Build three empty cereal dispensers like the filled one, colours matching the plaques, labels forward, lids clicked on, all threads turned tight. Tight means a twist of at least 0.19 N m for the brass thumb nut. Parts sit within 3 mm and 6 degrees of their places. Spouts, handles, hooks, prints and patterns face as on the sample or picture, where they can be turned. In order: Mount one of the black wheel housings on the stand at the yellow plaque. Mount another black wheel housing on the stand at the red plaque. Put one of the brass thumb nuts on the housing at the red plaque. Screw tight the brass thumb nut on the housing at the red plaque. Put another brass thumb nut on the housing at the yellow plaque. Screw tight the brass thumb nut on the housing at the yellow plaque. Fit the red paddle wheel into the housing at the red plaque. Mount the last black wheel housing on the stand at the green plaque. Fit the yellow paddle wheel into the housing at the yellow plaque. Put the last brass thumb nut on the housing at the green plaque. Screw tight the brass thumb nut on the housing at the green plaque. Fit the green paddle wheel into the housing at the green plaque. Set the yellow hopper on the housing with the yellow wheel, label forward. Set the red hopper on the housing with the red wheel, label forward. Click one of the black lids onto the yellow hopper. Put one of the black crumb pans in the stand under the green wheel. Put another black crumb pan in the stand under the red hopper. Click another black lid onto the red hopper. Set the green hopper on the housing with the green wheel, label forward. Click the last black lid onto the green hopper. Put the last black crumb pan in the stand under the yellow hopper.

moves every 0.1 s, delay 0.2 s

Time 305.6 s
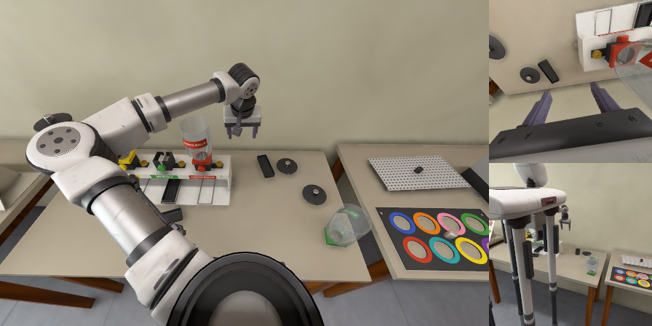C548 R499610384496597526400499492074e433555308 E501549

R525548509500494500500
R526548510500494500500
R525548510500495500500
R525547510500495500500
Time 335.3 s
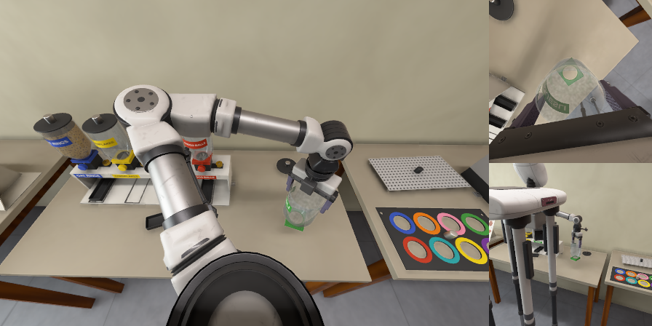C548 R540620329499600500580500441103e449548321 E501549

R444481504500480501500
R445481504500480500500
R444481505500480500500
R444482506500480501500
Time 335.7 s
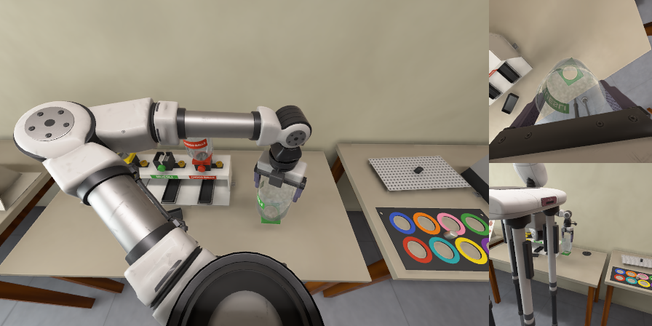C548 R520613330499600500593501462103e434546305 E501549

R444483507500480501500
R444483508500480500500e482503451
R444483510500480500500e486504456
R445483513500480500500
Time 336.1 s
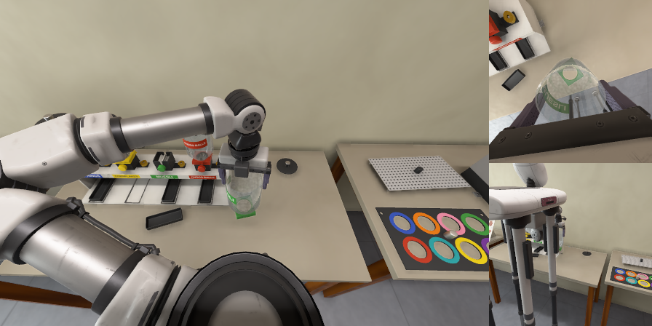C548 R494605332499600500600501494103e420546277 E501549

R445483515500480501500
R446484518501480501500
R447485521501480501500
R448485525500480500500
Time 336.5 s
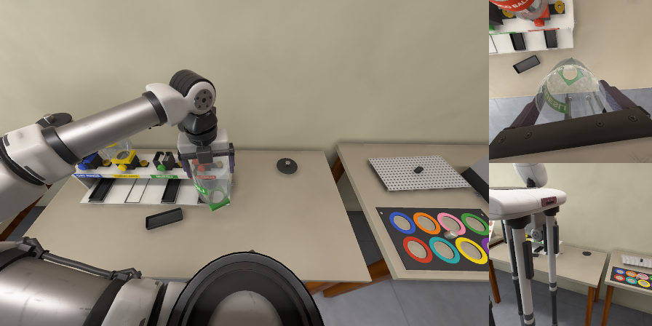C548 R474599336500600500598500519103e418546266 E501549

R450486528500480500500
R452488532500480500500
R454489536500481501500
R458491540500481501500
